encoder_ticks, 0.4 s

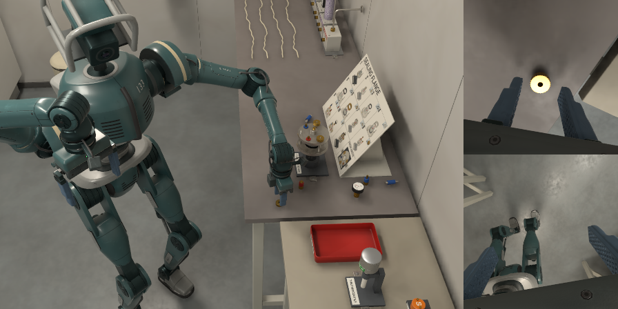R joints -16 139 41 91 -42 101 -148, 388 -278 543, 0 0 -100, 0 -100 0, 110. L joints 50 55 -70 90 -113 76 93, 452 324 44, 0 1 -100, 85 -53 0, 44. Torso joints 437. Base. Camera 1142 -597 1337, -51 51 -69, 73 69 -3
1863,3633,2520,3089,1573,3193,363,110,2614,2671,1247,3077,763,2916,3103,44,437,0,0,2048

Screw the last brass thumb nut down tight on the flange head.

1863,3633,2520,3089,1573,3193,363,110,2589,2651,1237,3042,744,2878,3096,44,437,0,0,2048
